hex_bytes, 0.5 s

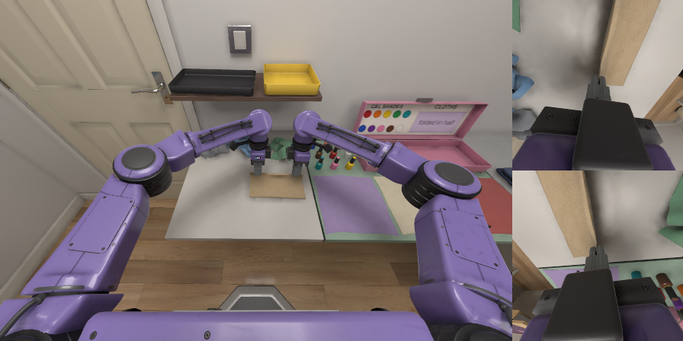R 158 524 429, 0 99 -13, 3 13 99, 2. L 7 524 435, 0 99 -13, -3 -13 -99, 2. Base. Head 0 50. Camera 589, 0 77 64, 100 0 0

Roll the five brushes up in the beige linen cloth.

80284E87182F800802FB78007B48707E18047FDFFF800800800800800
